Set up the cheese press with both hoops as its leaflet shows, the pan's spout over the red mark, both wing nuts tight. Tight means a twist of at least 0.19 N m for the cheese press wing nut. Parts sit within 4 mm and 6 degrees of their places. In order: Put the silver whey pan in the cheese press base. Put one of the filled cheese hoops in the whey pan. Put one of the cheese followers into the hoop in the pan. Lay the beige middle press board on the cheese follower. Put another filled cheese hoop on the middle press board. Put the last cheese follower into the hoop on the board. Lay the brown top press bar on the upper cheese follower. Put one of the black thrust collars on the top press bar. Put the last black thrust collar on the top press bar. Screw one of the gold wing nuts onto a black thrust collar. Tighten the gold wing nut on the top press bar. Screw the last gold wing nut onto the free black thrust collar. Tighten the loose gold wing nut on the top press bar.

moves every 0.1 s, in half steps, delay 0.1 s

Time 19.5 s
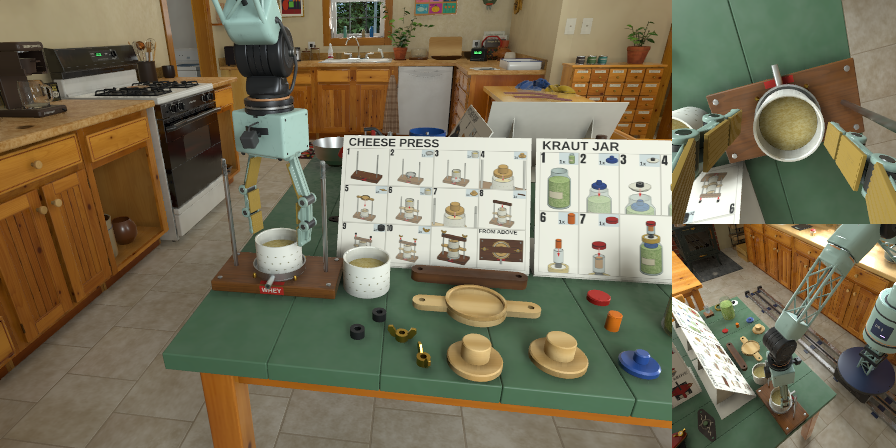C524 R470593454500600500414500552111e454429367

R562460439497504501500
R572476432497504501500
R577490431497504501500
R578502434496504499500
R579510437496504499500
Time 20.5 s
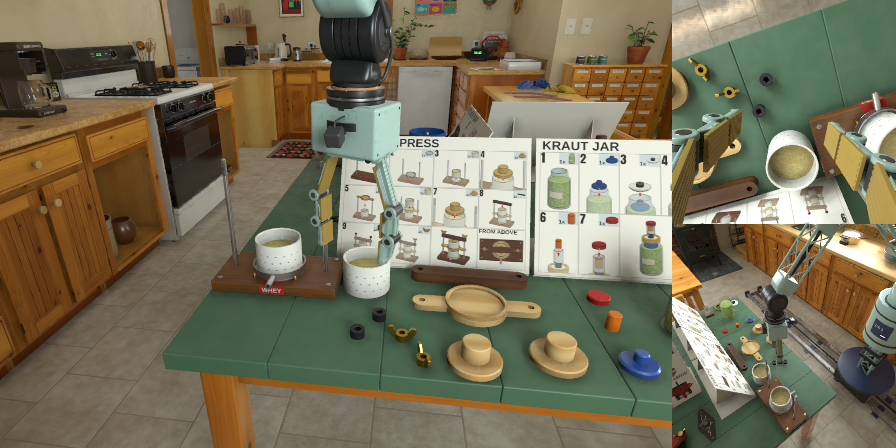C524 R509587420499600501418499557111e478415348

R579522438
R581522439497504497500
R579524438496504499500
R579526438499504497500
R579524438499504497500
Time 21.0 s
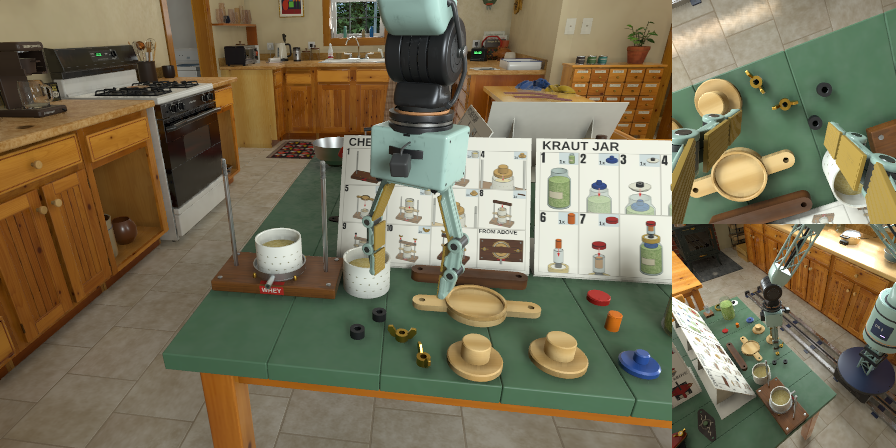C524 R531594404499600500420499560111e494417341

R578524440499504497500
R574524445499504497500
R556518456
R537510473
R517504487
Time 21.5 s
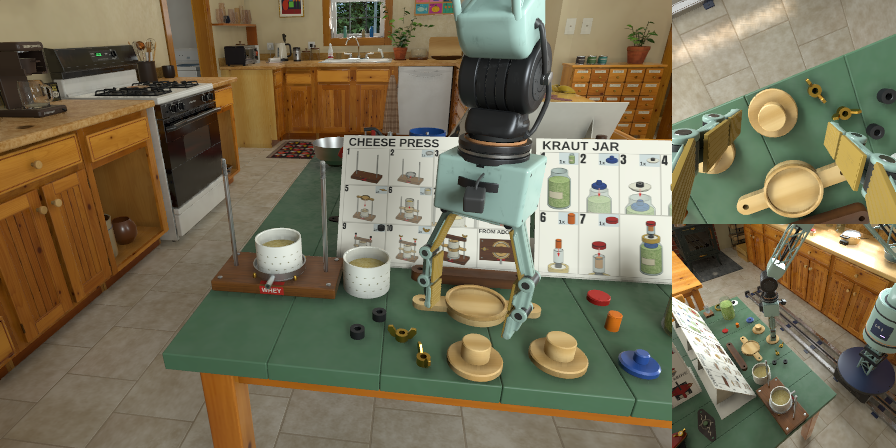C524 R551600389498600501422498562111e508420334

hold
hold
hold
hold
hold
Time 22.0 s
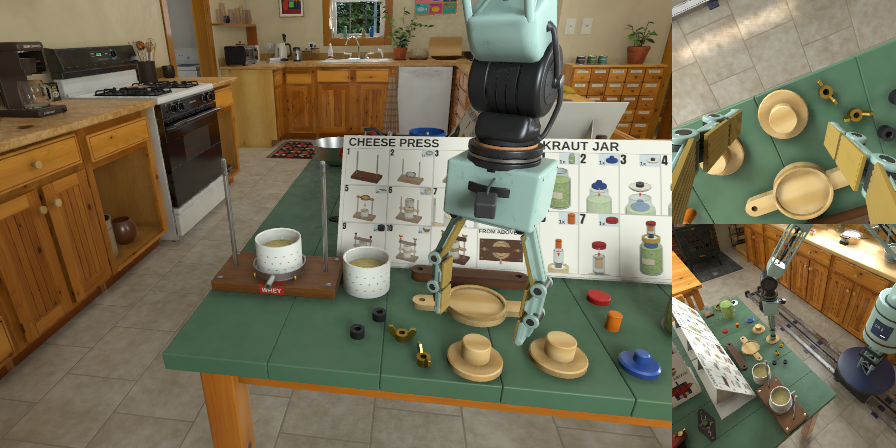C524 R554601387500600500422499562111e509421334

hold
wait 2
R500514500500502500460
R500530500500502500460
R500540500500500500460
R500538500500500500462
